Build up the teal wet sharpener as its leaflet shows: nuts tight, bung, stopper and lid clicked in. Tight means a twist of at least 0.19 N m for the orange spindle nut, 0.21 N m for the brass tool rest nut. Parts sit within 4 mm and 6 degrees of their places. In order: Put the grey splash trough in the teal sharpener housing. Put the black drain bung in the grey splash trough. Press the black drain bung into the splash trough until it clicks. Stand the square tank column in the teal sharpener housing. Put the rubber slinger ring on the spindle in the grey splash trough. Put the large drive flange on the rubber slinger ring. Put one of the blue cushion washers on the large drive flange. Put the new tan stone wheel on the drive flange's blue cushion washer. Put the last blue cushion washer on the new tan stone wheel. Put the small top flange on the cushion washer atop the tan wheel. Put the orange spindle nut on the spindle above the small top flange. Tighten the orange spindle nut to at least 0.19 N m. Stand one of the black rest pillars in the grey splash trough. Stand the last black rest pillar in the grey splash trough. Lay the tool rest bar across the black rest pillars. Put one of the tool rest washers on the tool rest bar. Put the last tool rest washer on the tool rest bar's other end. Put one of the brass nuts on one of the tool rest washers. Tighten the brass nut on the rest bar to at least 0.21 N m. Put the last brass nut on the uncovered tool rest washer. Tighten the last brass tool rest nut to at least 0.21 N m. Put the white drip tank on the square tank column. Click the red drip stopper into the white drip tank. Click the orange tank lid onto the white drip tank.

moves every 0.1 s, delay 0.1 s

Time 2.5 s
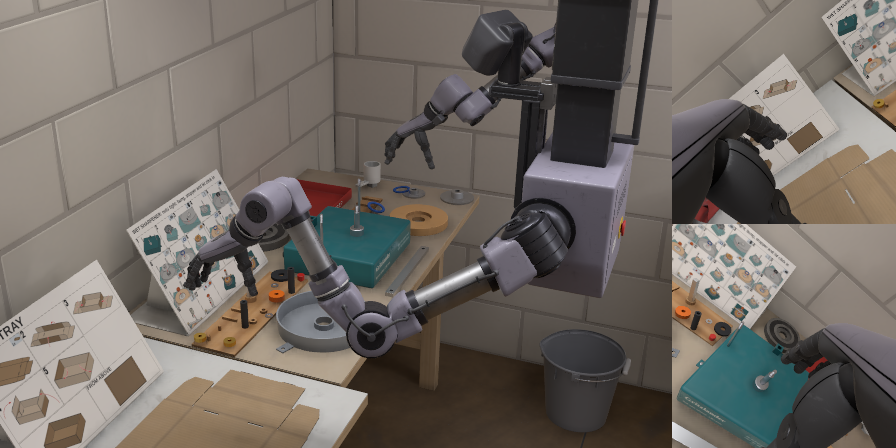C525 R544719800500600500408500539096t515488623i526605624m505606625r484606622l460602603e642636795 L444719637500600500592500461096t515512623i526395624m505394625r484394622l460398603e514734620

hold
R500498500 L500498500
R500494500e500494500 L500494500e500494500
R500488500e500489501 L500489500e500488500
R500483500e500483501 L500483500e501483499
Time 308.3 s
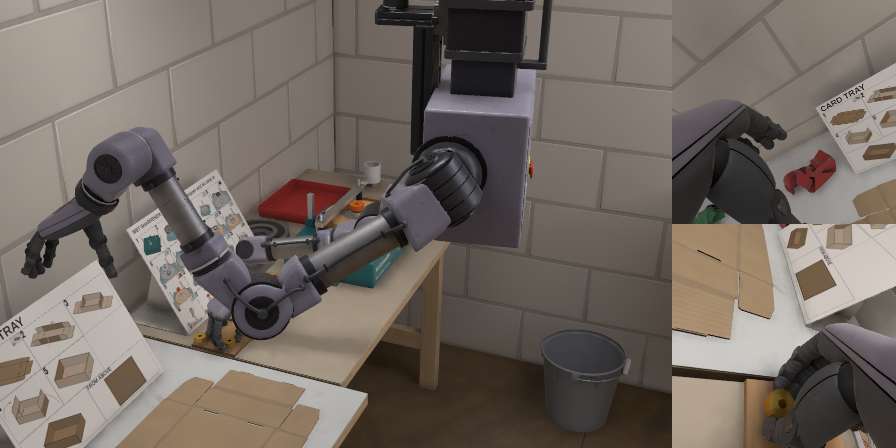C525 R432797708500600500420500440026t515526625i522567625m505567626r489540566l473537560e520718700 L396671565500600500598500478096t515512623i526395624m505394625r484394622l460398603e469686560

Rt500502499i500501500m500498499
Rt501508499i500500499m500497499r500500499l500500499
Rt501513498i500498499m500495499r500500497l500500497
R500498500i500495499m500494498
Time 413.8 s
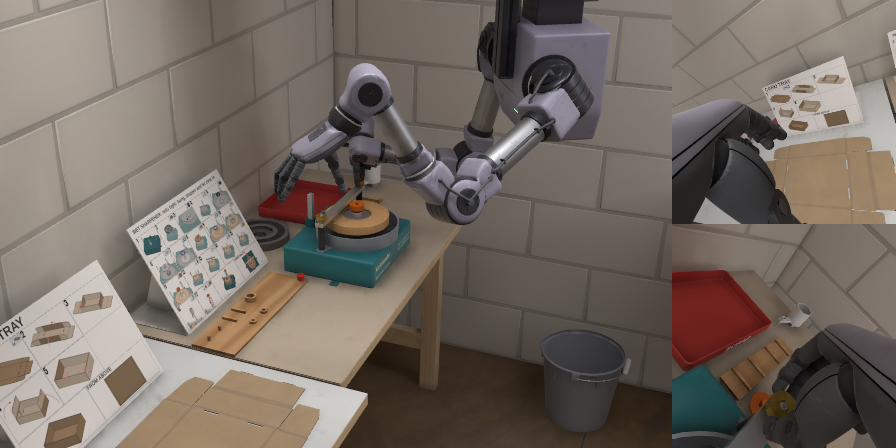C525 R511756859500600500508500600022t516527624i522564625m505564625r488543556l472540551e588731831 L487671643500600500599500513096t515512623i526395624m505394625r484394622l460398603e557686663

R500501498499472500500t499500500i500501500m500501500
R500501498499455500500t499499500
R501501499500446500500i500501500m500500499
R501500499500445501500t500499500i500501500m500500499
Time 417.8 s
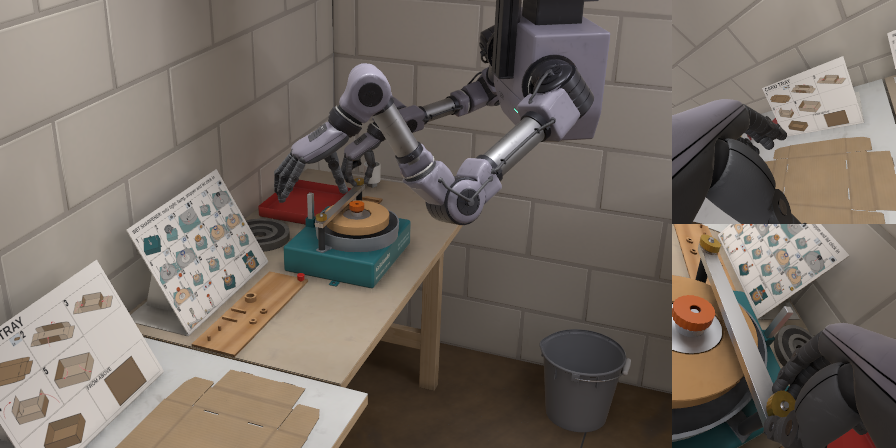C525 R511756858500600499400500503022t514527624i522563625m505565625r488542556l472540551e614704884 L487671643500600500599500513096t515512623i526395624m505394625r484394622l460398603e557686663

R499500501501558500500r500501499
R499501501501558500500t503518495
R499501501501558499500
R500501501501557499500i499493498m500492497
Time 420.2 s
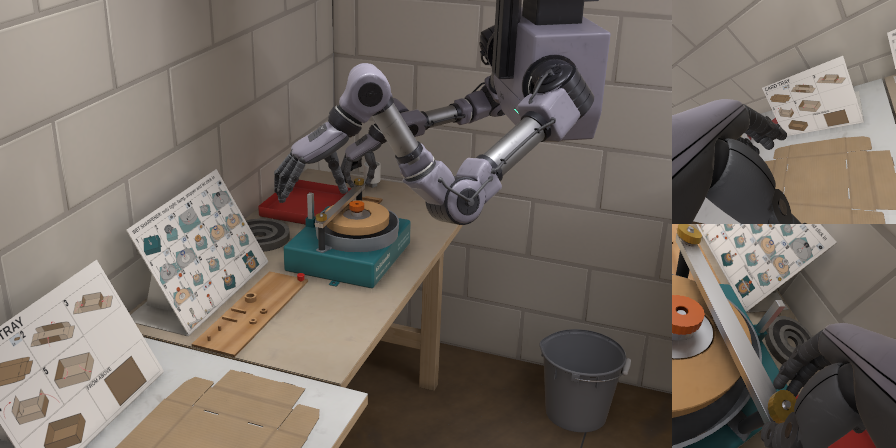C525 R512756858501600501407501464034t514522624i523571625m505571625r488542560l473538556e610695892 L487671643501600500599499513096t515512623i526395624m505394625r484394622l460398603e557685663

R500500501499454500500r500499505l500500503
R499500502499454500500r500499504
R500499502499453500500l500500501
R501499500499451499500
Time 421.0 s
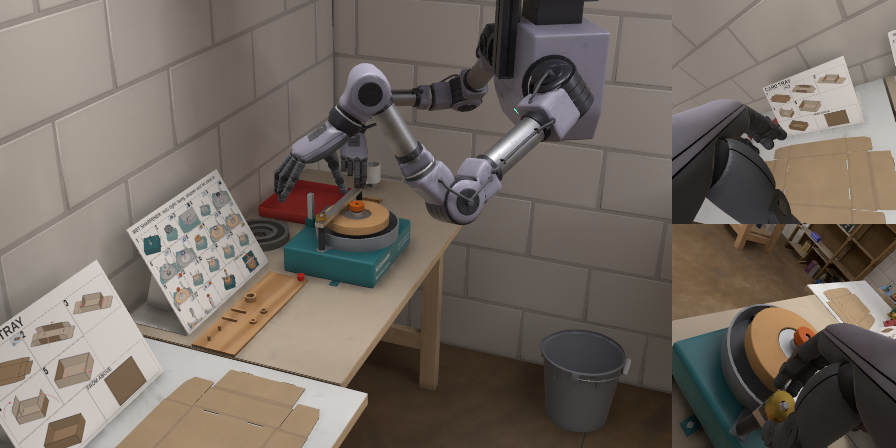C525 R512756858499600500509500400033t515522624i523571625m505571625r489540566l473538559e587701885 L487671642500600500599500513096t515512623i526395624m505394625r484394622l460398603e557686663

R501500501500498499500
R500500500
hold
Rt500503500i500497500m500497500
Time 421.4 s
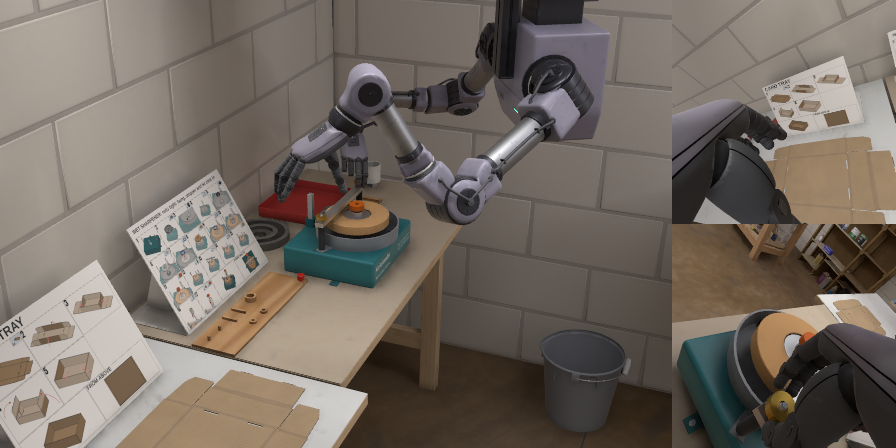C525 R512756858500600499511500401033t515522624i523571625m505571625r489540566l473538559e586702884 L487671642500600500599500513096t515512623i526395624m505394625r484394622l460398603e557686663

Rt500505500i500495500m500495500
Ri500495500m500495500
Rt501500500i500495500m500495500
Rt501507498i500498499m500498499
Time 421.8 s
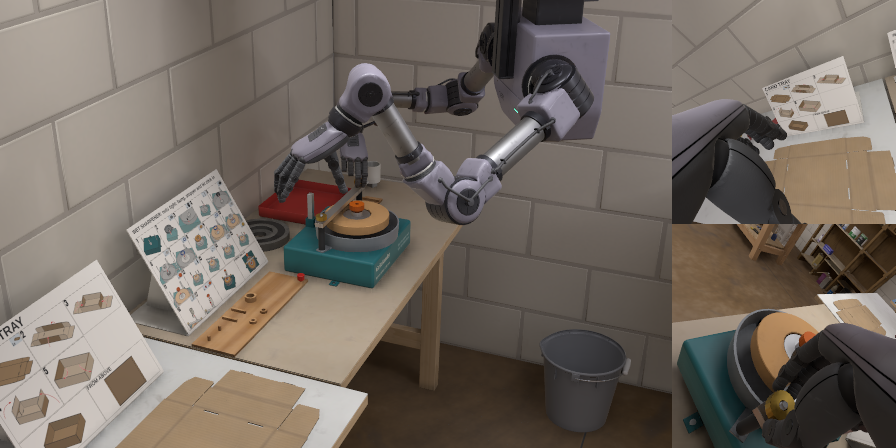C525 R512756858500600500511500401026t515524625i522565626m505565626r489540566l473538559e586702884 L487671643500600500599500513096t515512623i526395624m505394625r484394622l460398603e557686663

Rt502517495i500494498m500494497r500500497l500500498
Rt502524493i499492497m500492496
Rt502524493i499490497m500491496r500500497l500500497
R500500499500507500500t502528490i499488496m500488495r500500497
R500500499501528500500t503530488i499486495m500487494l500500498
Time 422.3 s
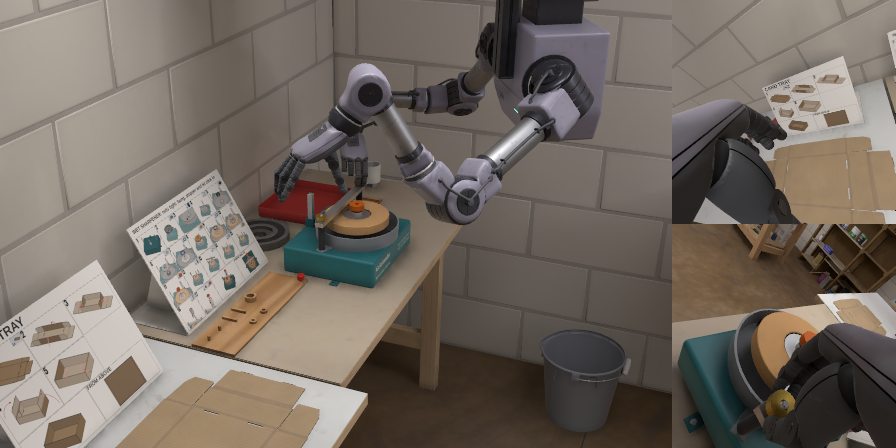C525 R512756859500600500510500400022t515527624i522564625m505565625r489540563l473538557e587701885 L487671643500600500599500513096t515512623i526395624m505394625r484394622l460398603e557686663

R500500499501546500500t503530488r500500497l500500498
R499500499500550500500t503528489i499488496r500501497l500500498
R499500499500549501500t503526490l500501498
R499500499500547501500t503524492i499489497m500488496r500501497l500501498
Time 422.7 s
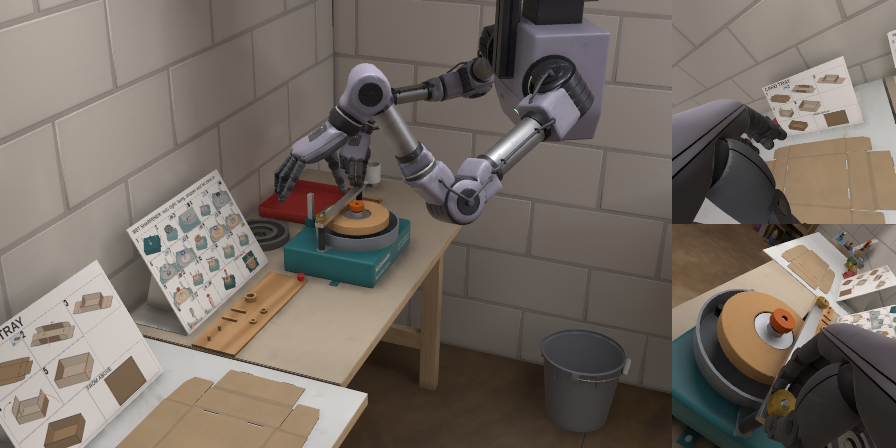C525 R512756858501600501442502419021t515528624i522564624m505565624r488541559l473538554e600687897 L487671642500600500599500513096t515512623i526395624m505394625r484394622l460398603e557685663

R499500499499545501500t502522493i499490497m500489496l500501498
R498500499499546501500t502521493i499491497m500490496r500501498l500501498
R498500499500552501500t502519494i499492497m500491496
R498500499501556501500i499493498r500501499l500501499
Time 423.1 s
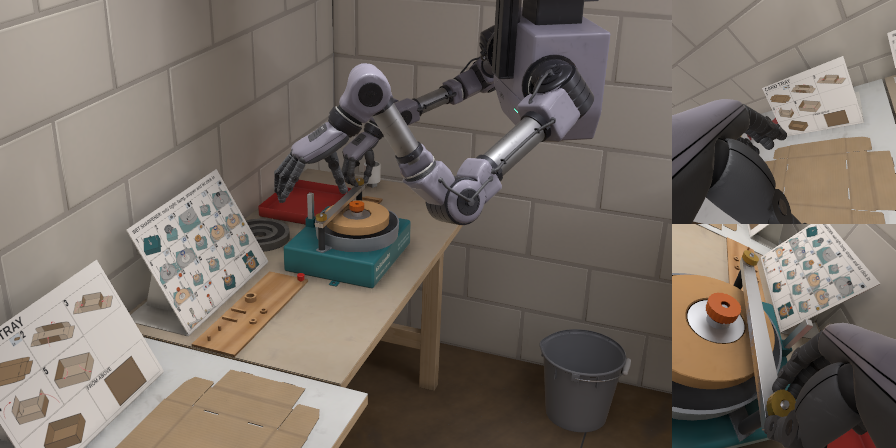C525 R512756858501600499403501474022t514528624i522564624m505565625r488542556l472539552e611697890 L487671643500600500599500513096t515512623i526395624m505394625r484394622l460398603e557686663

R498500500501558501500t503519494l500501499
R498500501501559500500t503521493i499491497m500490496
R498500501501557499500t503522493m500489496
R498500501501557499500t503523492i499490497
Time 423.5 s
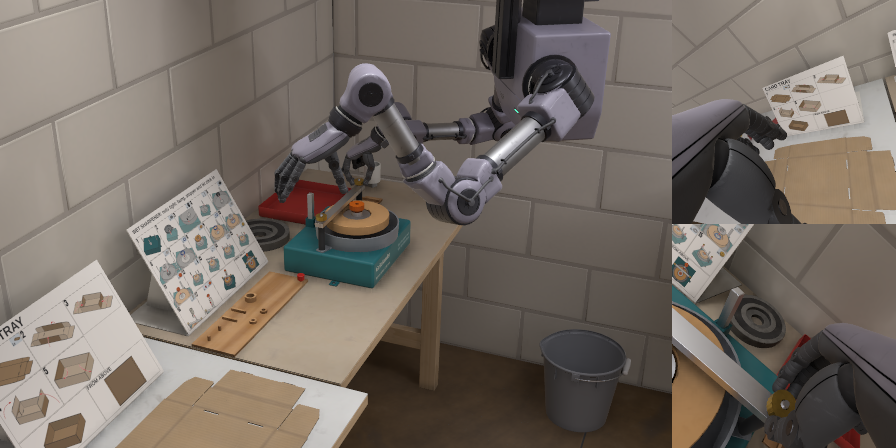C525 R511756858499600499411500546022t515528624i522564624m505565624r488543556l472540551e612724856 L487671642500600500599500513096t515512623i526395624m505394625r484394622l460398603e557686663

R499500501501558499500t503526491i499488496m500487495
R499500501501557498500i499488497
R499500501501556498500
R500500500501548498500
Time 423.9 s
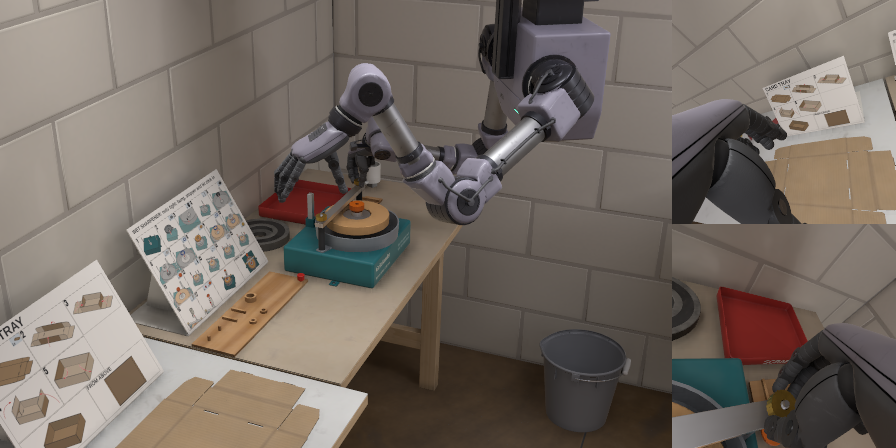C525 R511756858499600499475501597021t514528624i522564625m505565624r488543556l472540551e594731833 L487671642500600500599500513096t515512623i526395624m505394625r484394622l460398603e557686663

R500500500501527498500t503524492i499490497m500488496
Rt503522493i499491497m500489496
R501500499500501499500t503521494
Rt503520494i499492497m500490496
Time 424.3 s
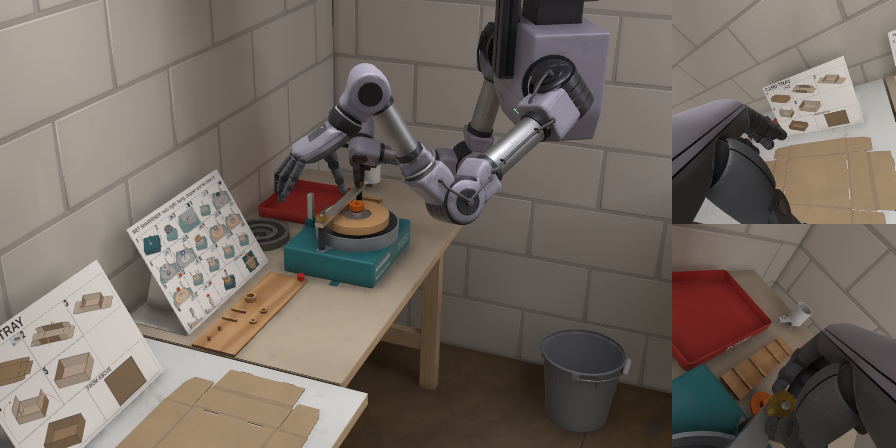C525 R511756859500600500509500600022t514528624i522564625m505565625r488543556l472540551e587730830 L487671642500600500599500513096t515512623i526395624m505394625r484394622l460398603e557686663

R501500500500498500500t502512497i500495499m500494498
R500500500500495500500t500502500i500499500m500499500
R500500499499485500500t500499500i500500501m500501500
R500500499499467499500i500500499
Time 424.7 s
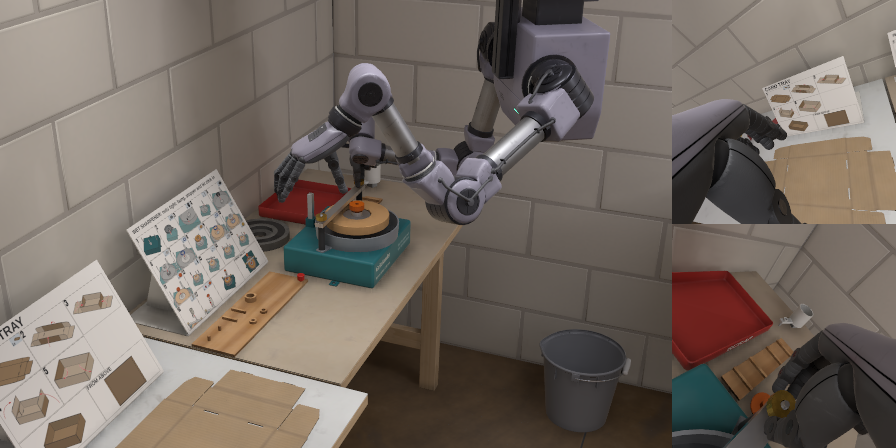C525 R511756859500600500503500600024t514526624i522565625m505566625r488543556l472540551e590731831 L487671642500600500599500513096t515512623i526395624m505394625r484394622l460398603e557685663

R501501499500452500500t500500499i500500499m500501499
R501501499500446500500t499499499i500501499
R501500499500446500500t499496500i500505501m500504500
R500499499500446501500t499496500i500504500
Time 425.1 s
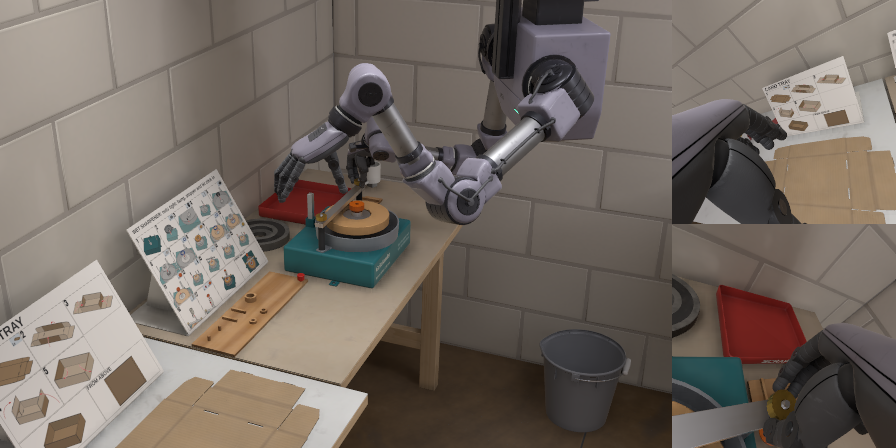C525 R511757858501600500438500579027t514525624i522566625m505567625r488543556l472540551e607729845 L487671642500600500599500513096t515512623i526395624m505394625r484394622l460398603e557685663

R501499499499445501500m500502500
R502499499499445500500t501499500r500498504l500498504
R502499500498445500500t501501500i500501500r500499505l500499504
R501500499498445500500m500500501r500499505l500499505
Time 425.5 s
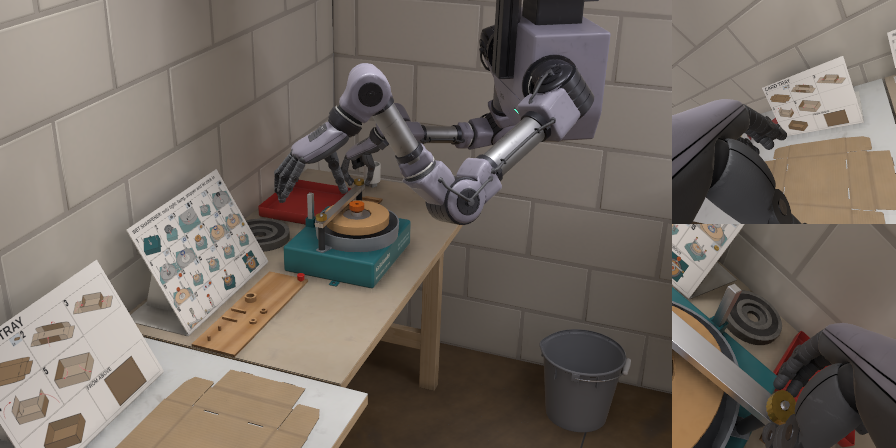C525 R511757858501600502401500511033t514522624i523570625m505570625r488542557l473539553e614709879 L487671643501600500599499513096t515512623i526395624m505394625r484394622l460398603e557685663

R501499501498446500500r500499506l500499505
R501499500498452500500t501500501r500499505
R500500502499455500500r500499504l500499503
R500500502499455500500
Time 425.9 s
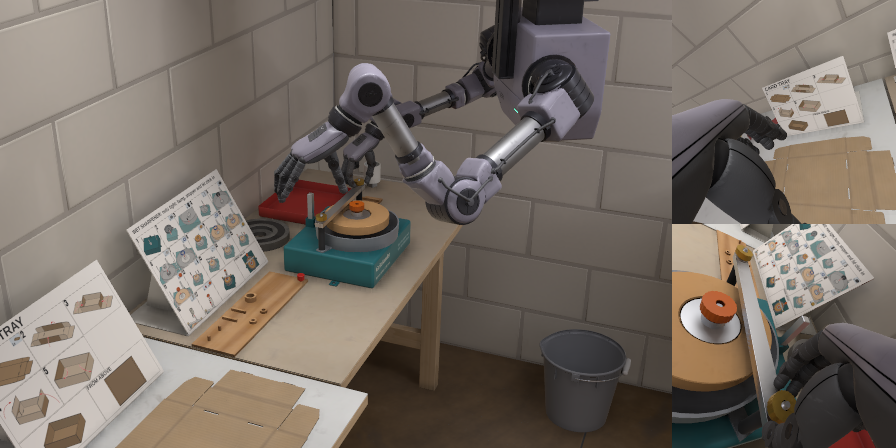C525 R512757858500600501426501433033t515522624i523570625m505570626r489540565l473538559e604687897 L487671643500600500599500513096t515512623i526395624m505394625r484394622l460398603e557685663

R500499501499454499500r500500501
R501499499499451499500
R504500496498448499500m500499499
R501499500499445499500
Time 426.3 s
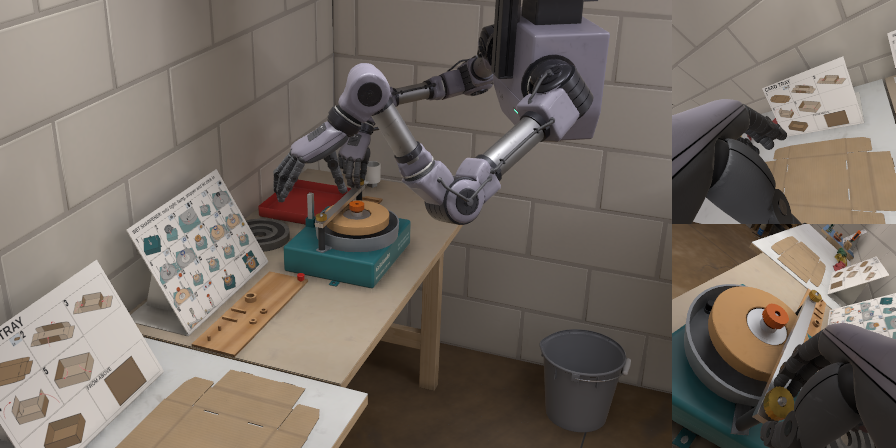C525 R512757858499600501478501402033t515522625i523570625m505570626r489540566l473538559e592697890 L487671642500600500599500513096t515512623i526395624m505394625r484394622l460398603e557686663

R499499501500445499500
R499500500500457499500
R500500499500477498500
hold
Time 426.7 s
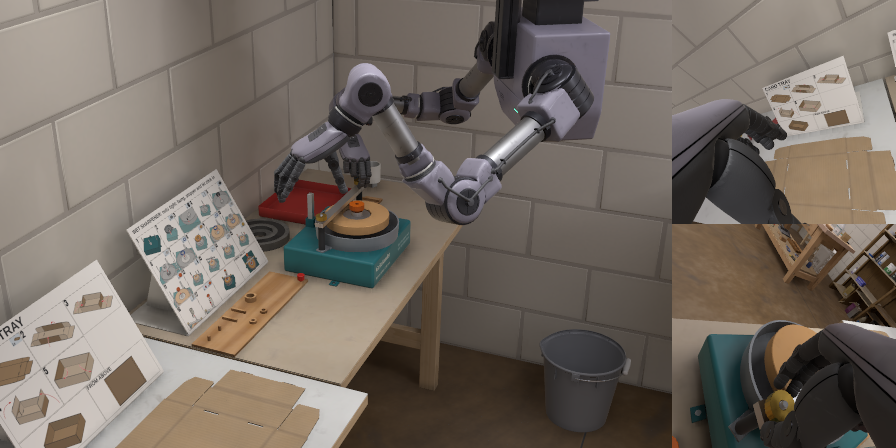C525 R512756858499600499544499410033t515522625i523570625m505571625r489540566l473538559e578708875 L487671642500600500599500513096t515512623i526395624m505394625r484394622l460398603e557686663

hold
hold
Rt500505500i500498501m500496500
Rt500506500i500497501m500495500
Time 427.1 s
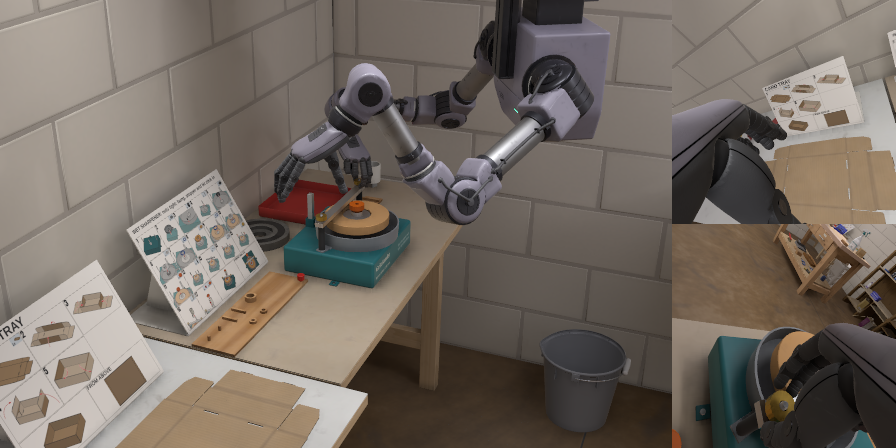C525 R512756858500600499545499411033t515522625i523570625m505571625r489540566l473538559e577708875 L487671642500600500599500513096t515512623i526395624m505394625r484394622l460398603e557686663

Rt500506500i500496500m500495500
Rt500502500i500497500m500498500
Rt501509498i500496499m500497499r500500499
Rt501518495i499493498m500493497r500500497l500500498
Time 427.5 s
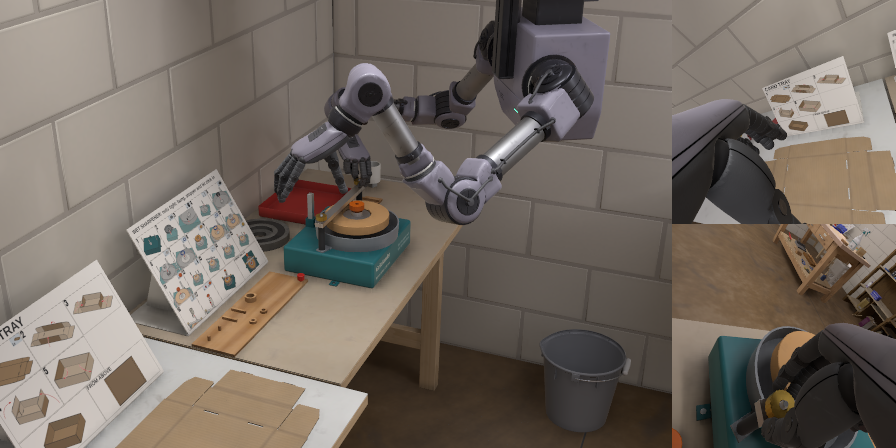C525 R512756859500600500545500411025t515526625i522566625m505566625r489540566l473538559e577708875 L487671643500600500599500513096t515512623i526395624m505394625r484394622l460398603e557686663

Rt502524492i499490497m500491496
Rt502524492m500490496r500500497l500500497
R500500499500511500500t502525492i499489497m500489496r500500497
R500500498500531501500t502524492i499490497l500500498
